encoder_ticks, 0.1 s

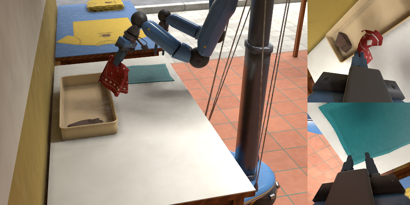R joints 23 -9 120 4 -103 -112, 378 -330 122, 15 0 -99, 99 0 15, 36. L joints -11 14 114 -12 -99 -31, 579 167 260, 49 11 -86, -49 -78 -38, 2. Torso joints 765. Base. Camera 390 1801 909, 1 -88 -47, -100 0 -2
2315,1944,3411,2089,877,772,36,1927,2206,3346,1917,916,1699,2,765,0,0,2048

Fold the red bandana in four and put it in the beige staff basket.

2314,1944,3411,2089,877,772,36,1947,2250,3271,1910,987,1565,2,765,0,0,2048
